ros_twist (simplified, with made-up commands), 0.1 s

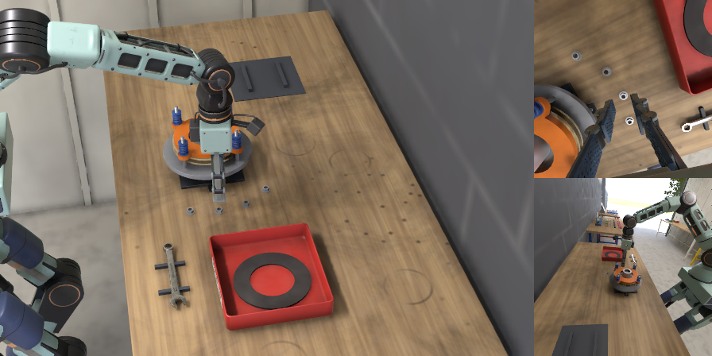R 529 -159 68, 0 1 -100, -15 -99 -1, 30. Base. Camera 363 -1563 1231, 14 76 -63, 98 -19 -1

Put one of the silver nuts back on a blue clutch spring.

twist: {linear: {x: 0.003, y: 0.000, z: -0.012}, angular: {x: 0.00, y: 0.00, z: 0.00}}
gripper: {position: 0.030}
cmd_vel: {linear: {x: 0.000, y: 0.000}, angular: {z: 0.00}}
